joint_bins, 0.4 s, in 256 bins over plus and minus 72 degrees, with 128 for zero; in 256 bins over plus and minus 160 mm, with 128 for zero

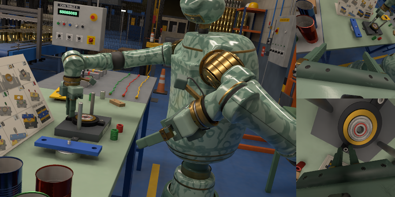R joints 80 20 -77 79 -146 116 168, 537 -96 60, -2 -1 -100, -50 87 0, 19. L joints -39 49 73 119 -95 99 -68, 309 462 215, 59 -55 -59, -60 -79 14, 110. Torso joints 323. Base. Camera 466 1118 470, -19 -95 -25, -98 16 13

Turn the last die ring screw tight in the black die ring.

130 128 128 129 129 130 128 60 128 128 128 128 128 128 128 255 128 128 128 128
